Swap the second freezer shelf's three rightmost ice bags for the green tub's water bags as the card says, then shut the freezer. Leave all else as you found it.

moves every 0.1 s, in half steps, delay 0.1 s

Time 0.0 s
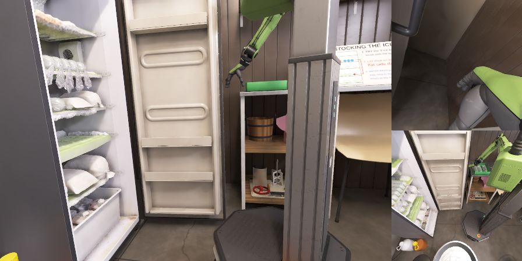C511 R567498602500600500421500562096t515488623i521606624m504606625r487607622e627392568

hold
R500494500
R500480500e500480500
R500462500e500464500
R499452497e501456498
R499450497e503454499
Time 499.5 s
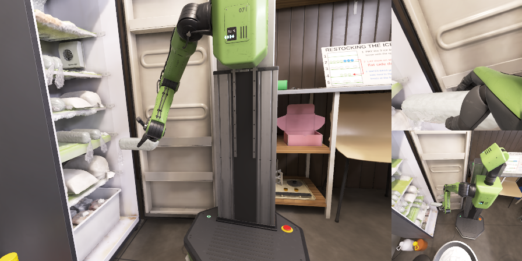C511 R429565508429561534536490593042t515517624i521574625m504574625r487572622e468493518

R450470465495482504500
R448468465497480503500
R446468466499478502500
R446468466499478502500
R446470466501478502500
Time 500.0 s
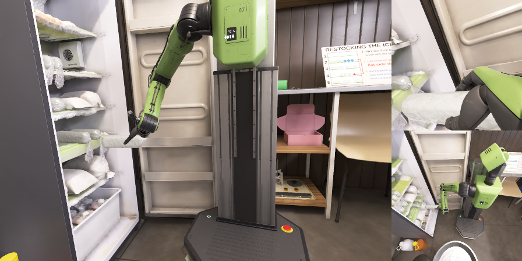C511 R416558498423561519519493598042t515517624i521574625m504574625r487572622e458486516

R446472466501478502500
R444474466501480504500
R445476470500482506500
R452478477500486506500
R471484486501492504500
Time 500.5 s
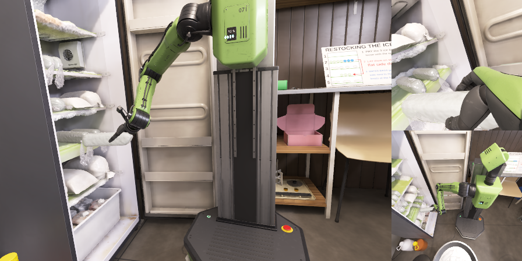C511 R402553489419559506502494600042t515517624i521574625m504574625r487572622e448480512

hold
R500494500
Rt504538488m500489498
hold
hold
hold
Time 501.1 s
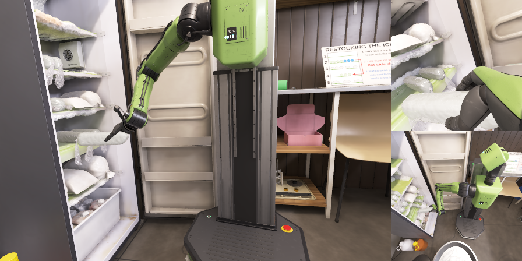C511 R400552488419558505501493600042t515517624i520575625m504574625r487572622e447479511

R502494499
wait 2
R502496499
hold
R493494496499496502500
R474488489499492502500
R458486483501490504500
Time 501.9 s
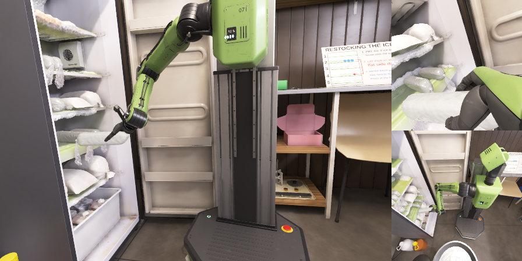C511 R399552488418558503499494600042t515517624i520575625m504574625r487572622e446478511

R451486483502492506500
R450488485500492506500
R449488488499492504500
R449490490501492504500
R448490492501492504500
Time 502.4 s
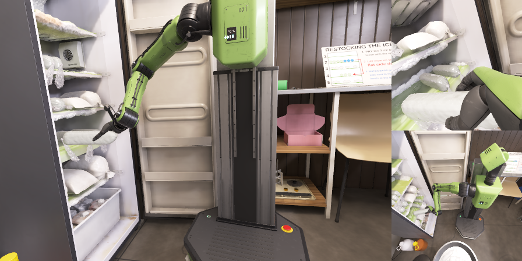C511 R386549483416555497492493599042t515517624i520575625m504574625r487572622e441476507

R448492494501494504500
R447494497501494502500
R448494499501494502500
R448494499498494501500
R448496501498494501500
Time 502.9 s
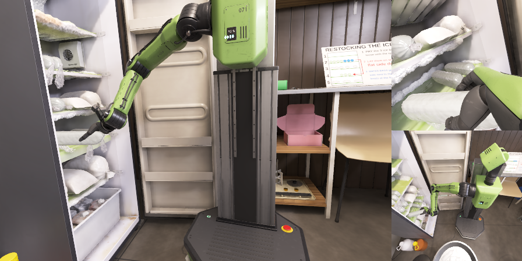C511 R370549482416554492486492599042t515517624i520575625m504574625r487572622e438475503

R449498502500494500500
R447500505
R448498507500494500500
R448498509500494500500
R448496509500494500500
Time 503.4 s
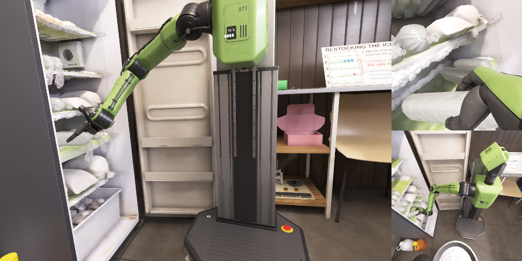C511 R357549483418555488481493598042t515517624i520575625m504574625r487572622e436475500

R451498510499494498500
R453498510499494498500
R465496510500496500500
R485496504
R498496501501498502500
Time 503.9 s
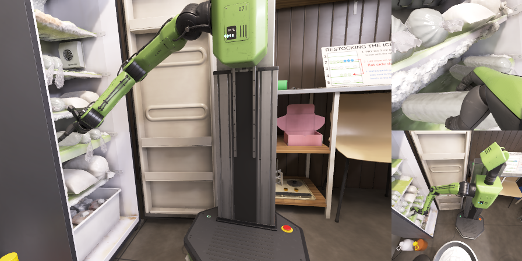C511 R346550485420557485477494597042t515517624i520575625m504574625r487572622e436478497

hold
R502494501
hold
hold
R502500499e498502501
